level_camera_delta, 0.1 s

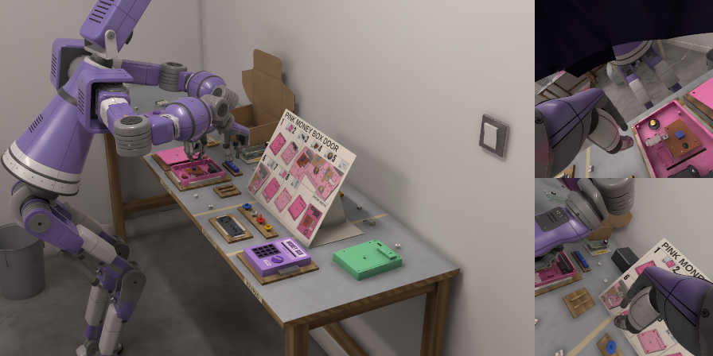R -105 949 2111, 0 100 0, 63 0 78, 6, tips 15 31 124, 15 62 125, 7 43 74, -10 40 66. L -239 1015 2249, 0 100 0, 89 0 46, 4, tips 15 -33 125, 16 -61 126, 7 -44 73, -10 -40 66. Base. Camera 1122, 0 44 90, 100 0 0

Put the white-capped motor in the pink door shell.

R500500500500500500499t500500500i500500500m500500500r500500500 L499500502500499500501t500500500i499500500m500500501r500500500 B500500500
